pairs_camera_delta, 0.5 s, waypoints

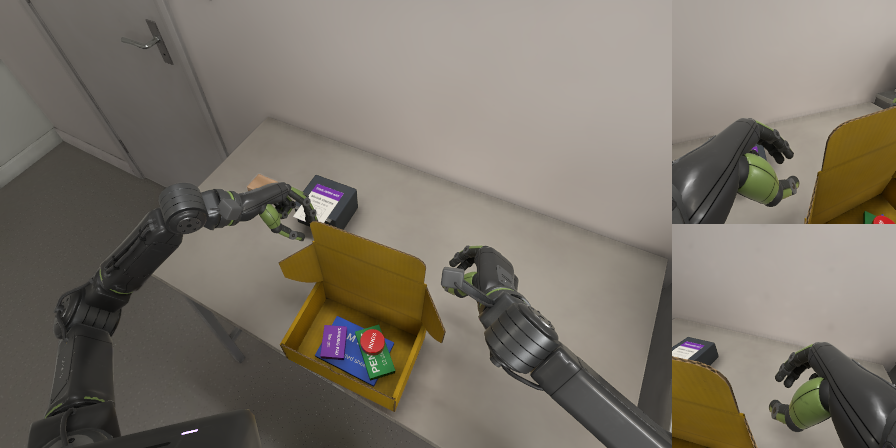R 201 86 731, -33 20 92, 53 -77 36, 24, tips 15 27 124, 23 66 125, 6 66 125, -10 41 66, -22 39 60. L -60 4 807, 63 58 52, -47 82 -33, 23, tips 15 -27 124, 24 -65 126, 6 -66 125, -10 -40 66, -21 -39 59. Base. Camera 874, -9 -59 -80

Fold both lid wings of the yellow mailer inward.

R: position x=-3 y=+18 z=-31 rotation rx=-9.7 ry=+0.1 rz=+17.1 grip=-10 thumb thumb_x=+0 thumb_y=+7 thumb_z=-1 index index_x=+0 index_y=-5 index_z=-1 middle middle_x=+0 middle_y=-5 middle_z=-1 ring ring_x=+0 ring_y=-1 ring_z=-1 little little_x=+0 little_y=-1 little_z=+0 | L: position x=-38 y=+20 z=-26 rotation rx=-14.6 ry=-10.7 rz=-8.6 grip=-6 thumb thumb_x=+0 thumb_y=-2 thumb_z=+0 index index_x=+0 index_y=+1 index_z=-1 middle middle_x=+0 middle_y=+2 middle_z=+0 ring ring_x=+0 ring_y=+0 ring_z=+1 little little_x=+1 little_y=+0 little_z=+0 | base forward=+1 left=+0 turn_left=+0.0
